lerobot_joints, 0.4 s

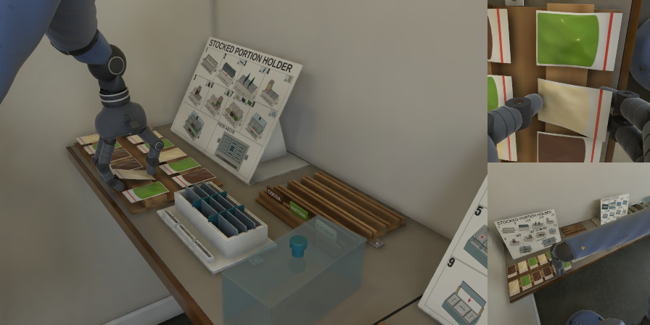R joints 142 10 -115 115 -55 35 13, 601 104 30, 10 2 -99, -99 -5 -10, 63, tips 0 -43 177, 15 42 178, -15 42 178. Torso joints 279. Base. Camera 343 -853 518, 45 78 -44, 86 -50 -1
{"j1.pos": 142.5, "j2.pos": 10.0, "j3.pos": -114.9, "j4.pos": 114.7, "j5.pos": -55.1, "j6.pos": 34.8, "j7.pos": 12.8, "grip.pos": 41, "thumb_x.pos": 0.0, "thumb_y.pos": -43.2, "thumb_z.pos": 176.7, "index_x.pos": 15.2, "index_y.pos": 41.8, "index_z.pos": 178.0, "middle_x.pos": -15.2, "middle_y.pos": 42.1, "middle_z.pos": 178.1, "t1.pos": 279.1, "forward.pos": 0.0, "left.pos": 0.0, "turn_left.pos": 0.0}

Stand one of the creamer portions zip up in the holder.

{"j1.pos": 147.5, "j2.pos": 8.8, "j3.pos": -113.1, "j4.pos": 123.7, "j5.pos": -55.9, "j6.pos": 19.1, "j7.pos": 21.1, "grip.pos": 31, "thumb_x.pos": 0.0, "thumb_y.pos": -34.3, "thumb_z.pos": 174.9, "index_x.pos": 15.2, "index_y.pos": 34.6, "index_z.pos": 176.8, "middle_x.pos": -15.2, "middle_y.pos": 34.9, "middle_z.pos": 177.0, "t1.pos": 278.4, "forward.pos": -0.1, "left.pos": 0.1, "turn_left.pos": 0.0}
